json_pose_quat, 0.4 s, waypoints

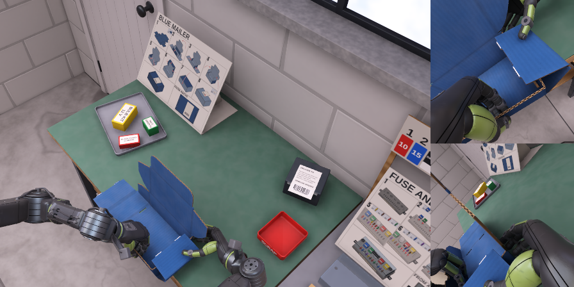R 537 -97 918, -65 70 -29, 76 63 -18, 63, tips 17 8 124, 21 87 125, 4 85 125, -12 81 121, -27 83 109. L 407 -12 891, -19 -8 -98, -98 1 19, 0, tips 16 -43 122, 21 -56 124, 3 -57 124, -12 -56 122, -27 -55 110. Base. Camera 236 -542 2012, 43 47 -77, 74 -67 0
{"right": {"position": [0.537, -0.097, 0.918], "rotation": [0.567, -0.389, -0.702, -0.185], "gripper": 0.063, "thumb": [0.017, 0.008, 0.124], "index": [0.021, 0.087, 0.125], "middle": [0.004, 0.085, 0.125], "ring": [-0.012, 0.081, 0.121], "little": [-0.027, 0.083, 0.109]}, "left": {"position": [0.407, -0.012, 0.891], "rotation": [0.099, 0.703, -0.703, -0.039], "gripper": 0.000, "thumb": [0.016, -0.043, 0.122], "index": [0.021, -0.056, 0.124], "middle": [0.003, -0.057, 0.124], "ring": [-0.012, -0.056, 0.122], "little": [-0.027, -0.055, 0.110]}, "base": [0.000, 0.000, 0.000]}

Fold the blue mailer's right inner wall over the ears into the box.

{"right": {"position": [0.536, -0.096, 0.915], "thumb": [0.015, 0.007, 0.125], "index": [0.021, 0.085, 0.125], "middle": [0.004, 0.086, 0.125], "ring": [-0.012, 0.080, 0.121], "little": [-0.028, 0.084, 0.109]}, "left": {"position": [0.407, -0.012, 0.889], "rotation": [0.100, 0.703, -0.703, -0.041], "gripper": 0.002, "thumb": [0.016, -0.042, 0.122], "index": [0.021, -0.058, 0.124], "middle": [0.003, -0.059, 0.124], "ring": [-0.012, -0.058, 0.122], "little": [-0.027, -0.058, 0.110]}}
